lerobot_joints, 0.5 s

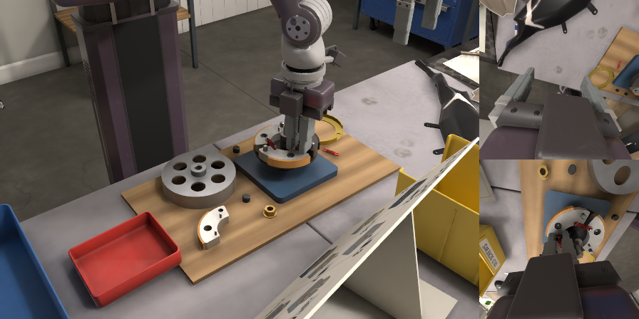R joints -31 59 27 61 0 33 99, 469 59 88, 1 0 -100, -92 -39 -1, 14. L joints 32 34 25 94 0 26 -21, 403 400 193, 1 1 -100, 18 -98 -1, 94. Torso joints 789. Base. Camera 1022 -412 596, -68 42 -60, 54 84 -2
{"right_j1.pos": -31.3, "right_j2.pos": 59.1, "right_j3.pos": 27.0, "right_j4.pos": 60.8, "right_j5.pos": -0.2, "right_j6.pos": 32.6, "right_j7.pos": 98.8, "right_grip.pos": 15, "left_j1.pos": 31.5, "left_j2.pos": 34.3, "left_j3.pos": 25.3, "left_j4.pos": 93.5, "left_j5.pos": -0.2, "left_j6.pos": 25.9, "left_j7.pos": -21.2, "left_grip.pos": 100, "t1.pos": 788.7, "forward.pos": 0.0, "left.pos": 0.0, "turn_left.pos": 0.0}

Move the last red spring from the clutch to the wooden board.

{"right_j1.pos": -31.4, "right_j2.pos": 59.2, "right_j3.pos": 26.9, "right_j4.pos": 60.8, "right_j5.pos": -0.2, "right_j6.pos": 32.7, "right_j7.pos": 98.9, "right_grip.pos": 1, "left_j1.pos": 31.5, "left_j2.pos": 34.4, "left_j3.pos": 25.3, "left_j4.pos": 93.5, "left_j5.pos": -0.2, "left_j6.pos": 26.0, "left_j7.pos": -21.2, "left_grip.pos": 100, "t1.pos": 788.7, "forward.pos": 0.0, "left.pos": 0.1, "turn_left.pos": 0.0}
